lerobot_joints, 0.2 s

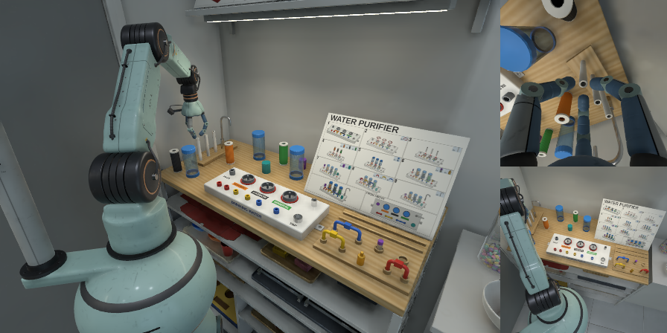R joints 11 34 79 2 60 7, 564 -113 146, 1 0 -100, 95 -33 1, 24, tips 0 -22 146, 16 9 146, -16 9 146. Torso joints 293. Base. Camera -599 -226 591, 87 -9 -48, -13 -99 -5
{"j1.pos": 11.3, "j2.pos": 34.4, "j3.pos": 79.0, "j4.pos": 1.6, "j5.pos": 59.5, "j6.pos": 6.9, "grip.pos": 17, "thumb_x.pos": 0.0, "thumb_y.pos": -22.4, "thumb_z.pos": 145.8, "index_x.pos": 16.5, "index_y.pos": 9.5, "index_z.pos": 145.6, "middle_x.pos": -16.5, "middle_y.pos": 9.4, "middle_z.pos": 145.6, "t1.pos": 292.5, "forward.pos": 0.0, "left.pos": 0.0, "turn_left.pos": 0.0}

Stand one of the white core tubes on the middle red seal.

{"j1.pos": 11.4, "j2.pos": 35.7, "j3.pos": 79.8, "j4.pos": 1.8, "j5.pos": 57.6, "j6.pos": 6.8, "grip.pos": 11, "thumb_x.pos": 0.0, "thumb_y.pos": -15.4, "thumb_z.pos": 143.8, "index_x.pos": 7.5, "index_y.pos": 4.5, "index_z.pos": 141.6, "middle_x.pos": -7.5, "middle_y.pos": 4.4, "middle_z.pos": 141.6, "t1.pos": 292.5, "forward.pos": 0.3, "left.pos": 0.0, "turn_left.pos": 0.0}
